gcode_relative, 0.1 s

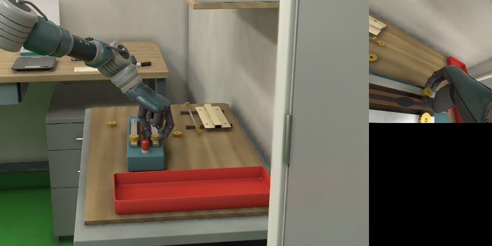R 505 -289 81, 0 -1 -100, 95 -30 0, 16, tips 16 30 124, 24 61 125, 6 61 125, -10 43 56, -22 42 51. Base. Camera 415 -1785 623, 10 94 -32, 99 -11 0

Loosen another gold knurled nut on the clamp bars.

G91 G1 X0.0 Y0.0 Z0.0 A0.1 B0.1 C10.5 S1.4
M100 (thumb) -1.1 -2.7 0.1
